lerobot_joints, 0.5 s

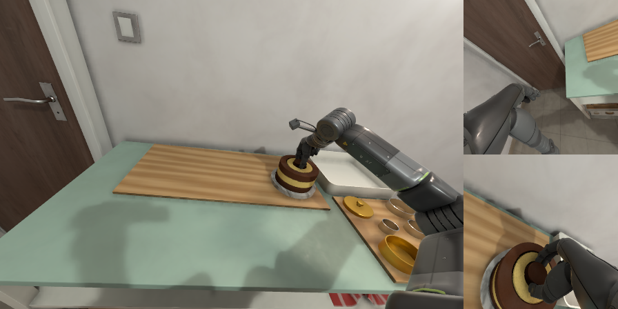R joints 128 89 -96 98 -116 86 -130, 468 -587 127, 0 0 -100, 71 -70 0, 38, tips 15 16 124, 24 69 125, 6 69 125, -10 41 59, -22 41 53. L joints 26 125 31 101 122 -87 26, 374 351 377, 0 0 -100, -100 0 0, 96, tips 15 12 123, 21 -106 124, 4 -106 125, -13 -107 122, -28 -104 102. Torso joints 147. Base. Head -32 21. Camera 186 -50 444, 70 -50 -52, -52 -85 12
{"right_j1.pos": 128.1, "right_j2.pos": 88.8, "right_j3.pos": -96.1, "right_j4.pos": 97.7, "right_j5.pos": -116.3, "right_j6.pos": 85.9, "right_j7.pos": -130.0, "right_grip.pos": 40, "right_thumb_x.pos": 15.2, "right_thumb_y.pos": 15.7, "right_thumb_z.pos": 124.1, "right_index_x.pos": 23.6, "right_index_y.pos": 69.0, "right_index_z.pos": 125.4, "right_middle_x.pos": 6.2, "right_middle_y.pos": 68.9, "right_middle_z.pos": 125.1, "right_ring_x.pos": -10.4, "right_ring_y.pos": 41.4, "right_ring_z.pos": 58.8, "right_little_x.pos": -21.8, "right_little_y.pos": 40.7, "right_little_z.pos": 53.3, "left_j1.pos": 26.2, "left_j2.pos": 125.0, "left_j3.pos": 31.1, "left_j4.pos": 100.5, "left_j5.pos": 121.9, "left_j6.pos": -87.0, "left_j7.pos": 26.3, "left_grip.pos": 100, "left_thumb_x.pos": 15.0, "left_thumb_y.pos": 12.0, "left_thumb_z.pos": 123.1, "left_index_x.pos": 21.1, "left_index_y.pos": -105.7, "left_index_z.pos": 124.2, "left_middle_x.pos": 4.0, "left_middle_y.pos": -106.2, "left_middle_z.pos": 125.3, "left_ring_x.pos": -12.6, "left_ring_y.pos": -106.9, "left_ring_z.pos": 121.5, "left_little_x.pos": -28.2, "left_little_y.pos": -104.4, "left_little_z.pos": 102.2, "t1.pos": 147.0, "forward.pos": 0.0, "left.pos": 0.0, "turn_left.pos": 0.0, "pan.pos": -32.0, "tilt.pos": 20.7}

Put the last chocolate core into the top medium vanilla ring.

{"right_j1.pos": 128.1, "right_j2.pos": 88.7, "right_j3.pos": -96.0, "right_j4.pos": 97.4, "right_j5.pos": -116.2, "right_j6.pos": 85.9, "right_j7.pos": -130.1, "right_grip.pos": 47, "right_thumb_x.pos": 15.4, "right_thumb_y.pos": 11.5, "right_thumb_z.pos": 124.2, "right_index_x.pos": 23.7, "right_index_y.pos": 72.6, "right_index_z.pos": 125.6, "right_middle_x.pos": 6.3, "right_middle_y.pos": 72.6, "right_middle_z.pos": 125.4, "right_ring_x.pos": -10.6, "right_ring_y.pos": 41.5, "right_ring_z.pos": 58.8, "right_little_x.pos": -21.4, "right_little_y.pos": 40.7, "right_little_z.pos": 53.4, "left_j1.pos": 26.2, "left_j2.pos": 125.0, "left_j3.pos": 31.1, "left_j4.pos": 100.5, "left_j5.pos": 121.9, "left_j6.pos": -87.0, "left_j7.pos": 26.3, "left_grip.pos": 100, "left_thumb_x.pos": 15.0, "left_thumb_y.pos": 12.0, "left_thumb_z.pos": 123.1, "left_index_x.pos": 21.1, "left_index_y.pos": -105.7, "left_index_z.pos": 124.2, "left_middle_x.pos": 4.0, "left_middle_y.pos": -106.2, "left_middle_z.pos": 125.3, "left_ring_x.pos": -12.6, "left_ring_y.pos": -106.9, "left_ring_z.pos": 121.5, "left_little_x.pos": -28.2, "left_little_y.pos": -104.4, "left_little_z.pos": 102.2, "t1.pos": 147.0, "forward.pos": 0.1, "left.pos": 0.2, "turn_left.pos": 0.0, "pan.pos": -32.0, "tilt.pos": 20.7}
